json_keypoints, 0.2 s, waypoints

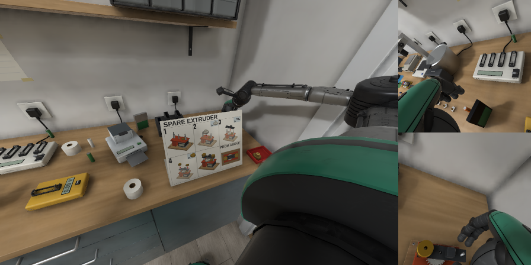R 457 -589 113, 5 11 -99, 76 -65 -3, 31, tips 15 24 124, 24 70 126, 7 70 125, -10 40 63, -21 39 58. L 605 221 229, 0 0 -100, -90 -43 0, 96, tips 15 12 123, 21 -106 124, 4 -106 125, -13 -107 122, -28 -104 102. Base. Head -42 33. Camera 110 -60 477, 57 -56 -60, -67 -74 7
{"right": {"points": [451.3, -601.3, 231.9, 438.3, -572.0, 113.5, 476.7, -605.1, 111.9], "thumb": [14.6, 24.2, 124.1], "index": [23.8, 70.0, 125.7], "middle": [6.5, 69.9, 125.2], "ring": [-9.6, 39.8, 62.7], "little": [-21.2, 39.2, 57.7]}, "left": {"points": [604.8, 221.4, 349.4, 552.3, 196.1, 229.6, 656.9, 246.4, 229.3], "thumb": [15.1, 12.0, 123.1], "index": [21.1, -105.7, 124.2], "middle": [4.0, -106.2, 125.3], "ring": [-12.5, -106.9, 121.5], "little": [-28.1, -104.4, 102.2]}, "base": [0.0, 0.0, 0.000], "head": [-0.734, 0.575]}

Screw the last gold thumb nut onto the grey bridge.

{"right": {"points": [433.1, -651.4, 220.5, 416.7, -624.7, 101.8, 459.8, -652.4, 100.7], "thumb": [14.6, 24.3, 123.9], "index": [23.8, 69.9, 125.7], "middle": [6.5, 70.4, 125.8], "ring": [-9.6, 39.8, 64.7], "little": [-21.4, 39.4, 59.1]}, "left": {"points": [605.0, 221.1, 349.4, 552.5, 195.9, 229.5, 657.0, 246.2, 229.3]}, "base": [-0.1, 0.1, 0.000], "head": [-0.732, 0.575]}
